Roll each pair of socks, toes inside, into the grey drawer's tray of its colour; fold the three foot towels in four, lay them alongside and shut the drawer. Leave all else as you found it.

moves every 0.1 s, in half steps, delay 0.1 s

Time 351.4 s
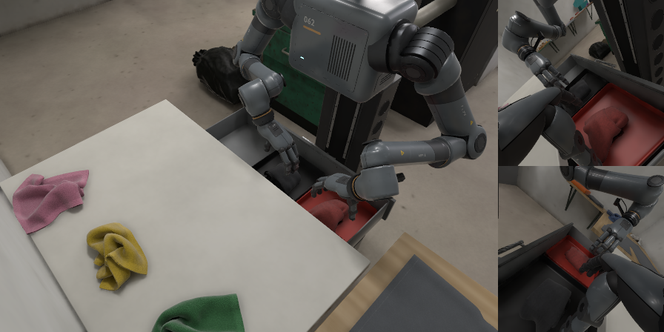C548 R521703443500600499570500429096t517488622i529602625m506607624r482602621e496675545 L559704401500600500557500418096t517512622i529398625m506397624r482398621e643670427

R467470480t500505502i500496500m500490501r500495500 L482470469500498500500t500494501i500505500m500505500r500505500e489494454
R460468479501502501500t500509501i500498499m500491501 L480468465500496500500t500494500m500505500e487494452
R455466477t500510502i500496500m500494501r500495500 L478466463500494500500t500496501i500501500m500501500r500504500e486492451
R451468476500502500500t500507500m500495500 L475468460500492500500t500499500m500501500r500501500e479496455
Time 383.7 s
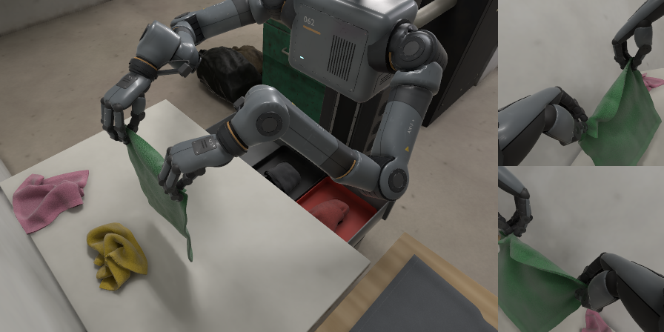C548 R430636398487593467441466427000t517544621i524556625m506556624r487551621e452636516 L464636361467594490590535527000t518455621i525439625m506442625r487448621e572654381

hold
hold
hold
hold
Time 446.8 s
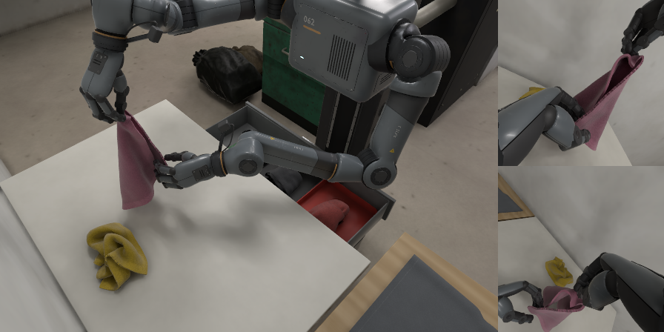C548 R430622401508599512447515417000t515549619i524553623m506559626r487550621e450615495 L444668407425532558561500579014t517468624i525438625m506438625r486439621e581678410

Lt500499500i500501500r500503500
Lt500497500i500504500m500505500r500505500
Lr500505500
Lt500496500i500505500m500505500r500505500
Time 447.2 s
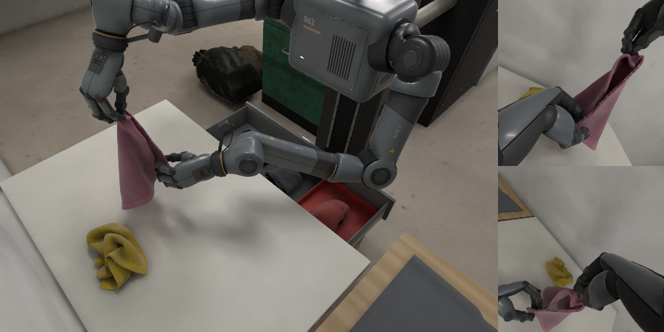C548 R430622401508599512447515417000t515549619i524553623m506559626r487550621e450615495 L444668407425532558561500579007t517465623i525441625m506441625r487443621e581678410

Lt500496500i500505500m500505500r500506500
Lt500496500i500505500m500505500r500505500
Lt500495500i499506500m500506500
Lt500493500i499507499m500506499
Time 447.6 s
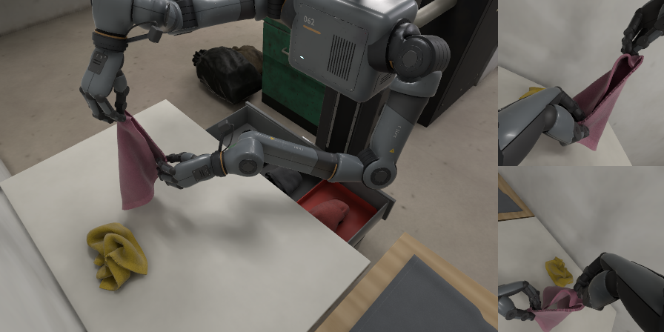C548 R430622401508599512447515417000t515549619i524553623m506559626r487550621e450615495 L444668407425532558561500579000t517463624i524445625m506446625r487450621e581678410

Lt501488496i499508497m500505497
Lt503474490i499516494m500509495
Lt505463482i498522490m500514493
Lt505462482
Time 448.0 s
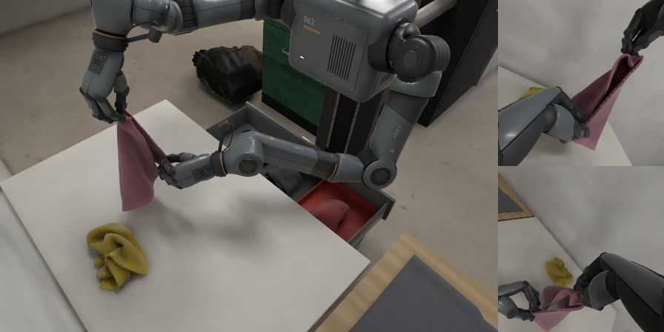C548 R430622401508599512447515417000t515549619i524553623m506559626r487550621e450615495 L444668407425532558561500579000t516463625i524448625m506448626r487452621e581678410

Li498521490
hold
hold
hold
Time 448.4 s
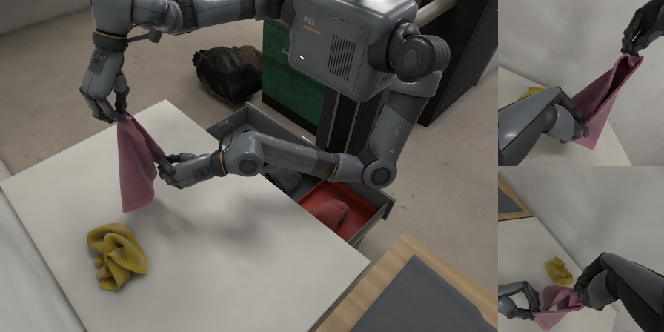C548 R430622401508599512447515417000t515549619i524553623m506559626r487550621e450615495 L444668407425532558561500579000t516462625i524449625m506449626r487452621e581678410

hold
hold
hold
hold
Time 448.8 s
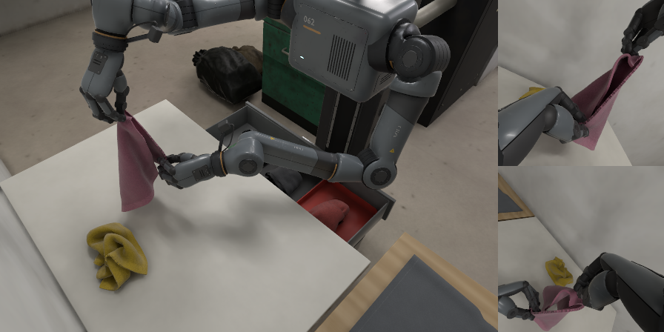C548 R430622401508599512447515417000t515549619i524553623m506559626r487550621e450615495 L444668407425532558561500579000t516462625i524449625m506449626r487452621e581679410

hold
hold
R500500500499502501500 L510496490496502496500
R501502499496502502500 L519494477488504492500
R501506499493504504500 L524490465483506489500
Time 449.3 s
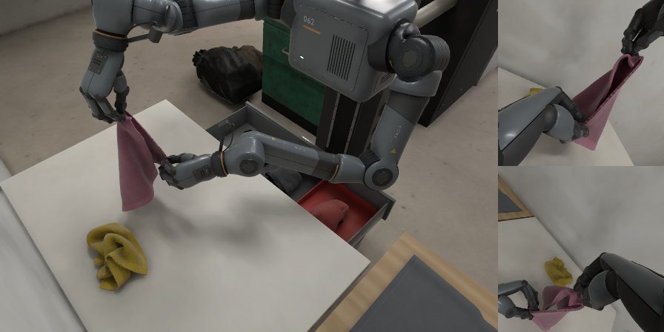C548 R429622401507599511446514417000t515549619i524553623m506559626r487550621e450615495 L445668406426534558562501579000t516462625i524449625m506449626r487452621e582678408

R501506499492504506500 L530488459478506485500
R501506499492506506500 L531484455477508484500e523458426
R503506500492506506500 L530484457475508485500e522454427
R503508500492504506500 L528484458475506485500
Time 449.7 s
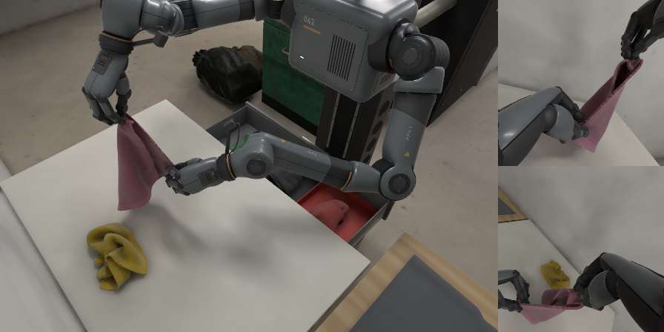C548 R430623401504600505442506419000t515549619i524553623m506559626r487550621e449618497 L452666396433551554566507575000t516462625i524449625m506449626r487452621e586672395

R501508499493504504500 L524484462478506485500
R501508499493504504500 L521480465478506488500
R501510499492504506500 L520478464478506488500
R500510500492506506500 L519476465478504488500
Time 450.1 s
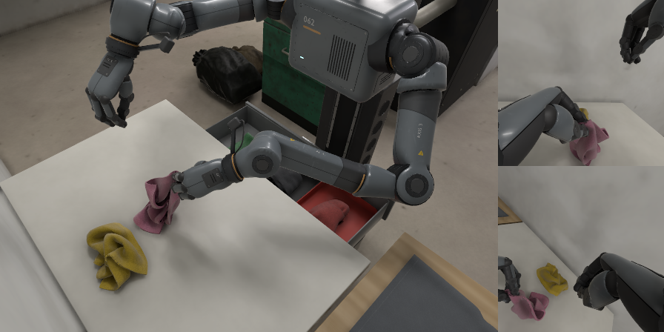C548 R430625400500600499440499420000t514550619i524553623m506556624r487550621e449620500 L457663388441566547570513570000t516462625i524449625m506449626r487452621e590663383

R501510499493506504500r500501500 L517476467480504489500
R503512500493504504500 L516476468478504491500
R503510500492504506500 L513474468477504489500
R501510499493504507500t505513495i499489496m500493497 L512472470477504489500
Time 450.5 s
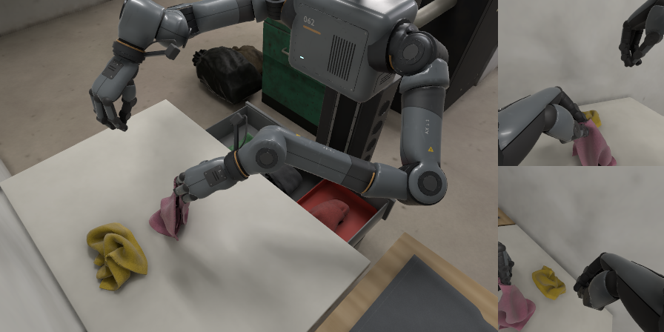C548 R430628400495600494437492423000t514550619i524553623m506556624r487551621e449623503 L461658380448577537573518566000t516462625i524449625m506449626r487452621e591655376

R501510499495504506500t504505498i500494498m500496498 L512470470478504491500
R501512499493504504500t502497501i500498500m500498500 L510470471478502491500
R501510499492504506500t501492502i500501501m500499500e499506513 L509470473478502491500
R500510500493506507500m500499500 L506468476478502491500
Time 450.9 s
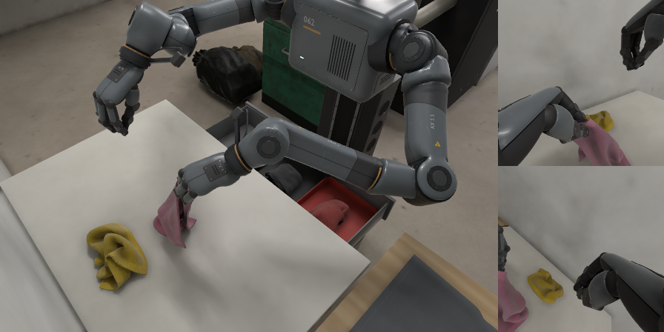C548 R430630399491599489435485426000t515547620i524554624m506556625r487551621e449626505 L464652373454586524576523561000t516462625i524449625m506449626r487452621e591647371

R503512500495506506500 L503466476477502492500
R501514499493504507500 L501464476474500492500
R501514499493504507500t502510496i499493497m500497498 L499460477473500491500e484458485
R501516499492506506500t504522490i499487494m500494496 L498458479473500491500
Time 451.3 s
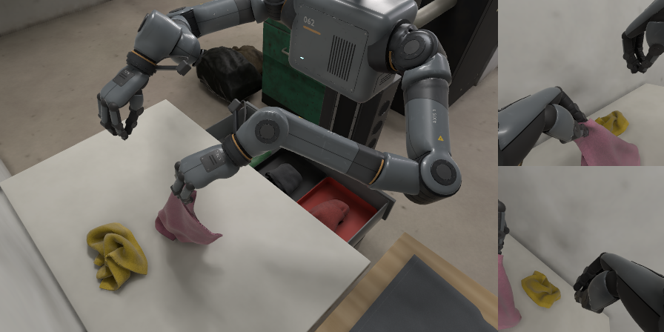C548 R430633399485598484433478429000t516541622i524555625m506555625r487551621e449628507 L464645367460591509578529555000t516461624i524449625m506449626r487452621e589640368

R501514499492506506500t504526487i499484492m500492496 L497460480474500492500
R504512498495504506500t503517492i499489495m500495498 L495466485480500495500
R504508498496502504500t502508496i500494497m500498499 L497474489484500496500
R501504499497502503500t502500500i500499500m500499500 L500486494
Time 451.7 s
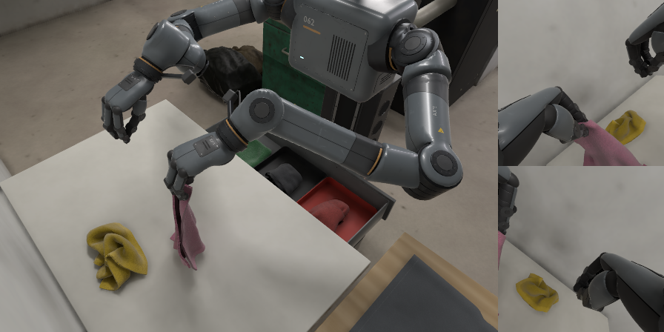C548 R430635398480596480431472433000t515547620i524553624m506554624r487551621e450631509 L464637362465593493580534550000t516461624i524449625m506449626r487452621e586633366

R500502500t501494502i500502501m500501501
hold
Rt500496501 L500500500
hold
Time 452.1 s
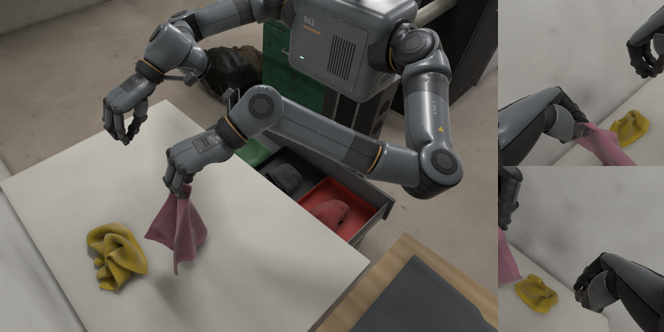C548 R430636398479596479431470434000t516542621i524555625m506555625r487551621e450632509 L464636362465593491580534549000t516461624i524449625m506449626r487452621e585631366

Rt501511496i499493497m500497498
Rt503523489i499486493m500493496
Rt504526487i499484493m500492496
Rt500490503i500503502m500501501
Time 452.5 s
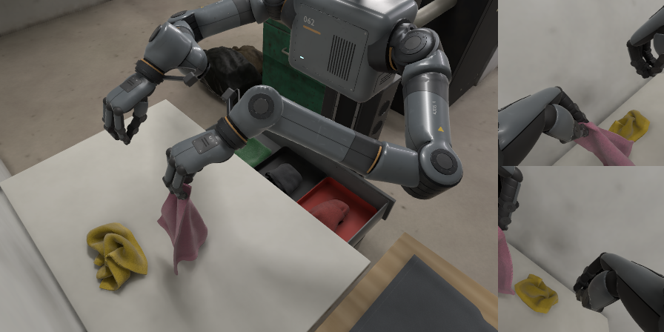C548 R430636398479596479431470434000t515546620i524553624m506554624r487551621e450632509 L464636362465593491580534549000t516461624i524449625m506449626r487452621e585631366

Rt501493503i500500502m500498501
Ri500500501
Ri500498500
Rt500500501
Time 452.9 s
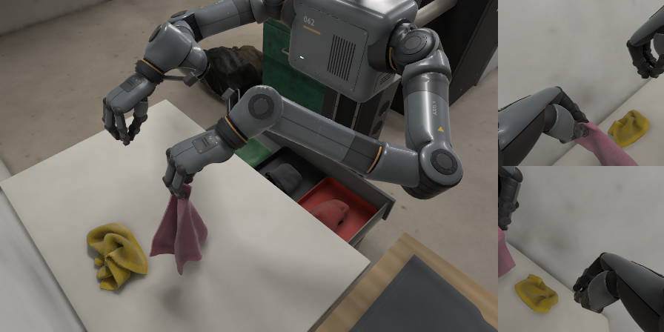C548 R430636398479596479431470434000t516540622i524553626m506552625r487551621e450632509 L464636362465593491580534549000t516461624i524449625m506449626r487452621e585631366

Rt500501501
Ri500499499
Rt501506498i500494498m500497499
Rt503518492i499487494m500493497
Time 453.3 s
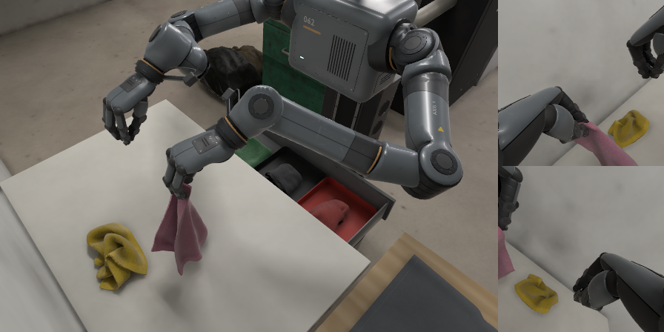C548 R430636398479596479431470434000t516540624i524552625m506552625r487551621e450632509 L464636362465593491580534549000t516461624i524449625m506449626r487452621e585631366

Rt505527487i499483492m500491495
Rt503517492i499488495m500494497
Rt502508496i500494497m500497498
Rt501499500i500499500m500499500
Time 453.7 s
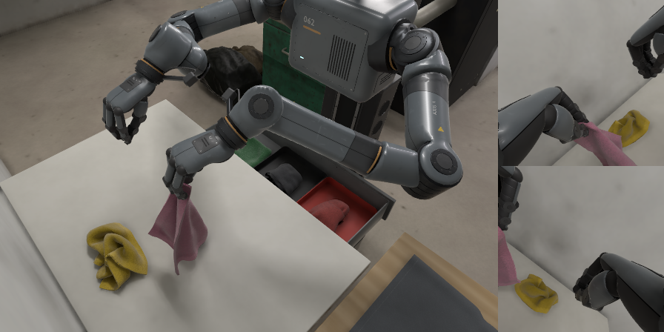C548 R430636398479596479431470434000t515544622i524551625m506550624r487551621e450632509 L464636362465593491580534549000t516461624i524449625m506449626r487452621e585631366

Rt501498500i500500499m500501500
Ri500499500
Ri500499500
Ri500499500m500499500
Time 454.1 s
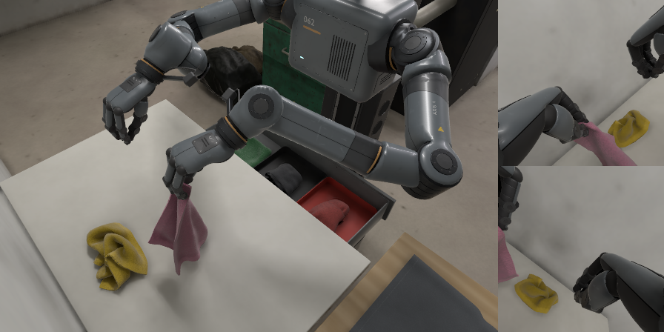C548 R430636398479596479431470434000t516540622i524552625m506551624r487551621e450632509 L464636362465593491580534549000t516461624i524449625m506449626r487452621e585631366

hold
hold
hold
hold
hold
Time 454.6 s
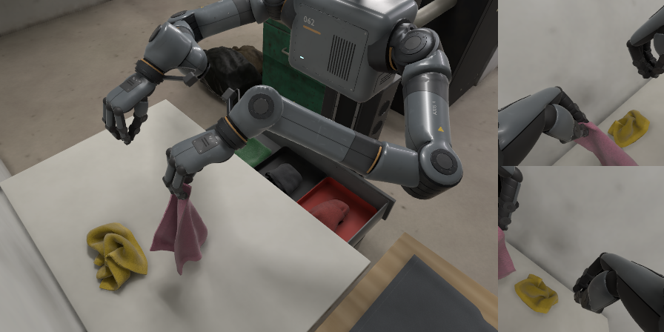C548 R430636398479596479431470434000t516540622i524551625m506551625r487551621e450632509 L464636362465593491580534549000t516461624i524449625m506449626r487452621e585631366

hold
Rt501502500
hold
Ri500498500
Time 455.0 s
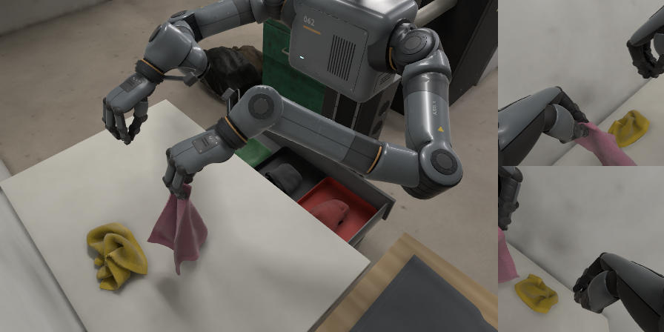C548 R430636398479596479431470434000t516540622i524551625m506551625r487551621e450632509 L464636362465593491580534549000t516461624i524449625m506449626r487452621e585631366

Ri500498499
hold
hold
hold
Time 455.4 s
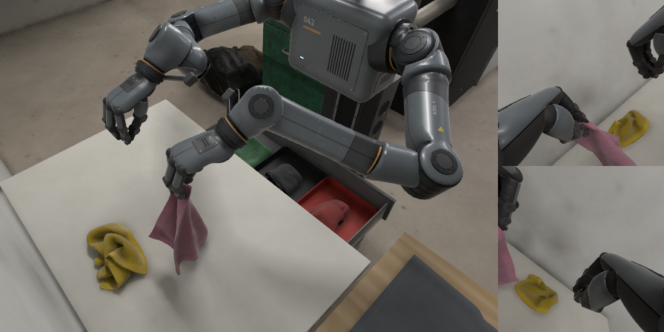C548 R430636398479596479431470434000t516540623i524551625m506551625r487551621e450632509 L464636362465593491580534549000t516461624i524449625m506449626r487452621e585631366

hold
hold
Rt501502500i500497499
hold
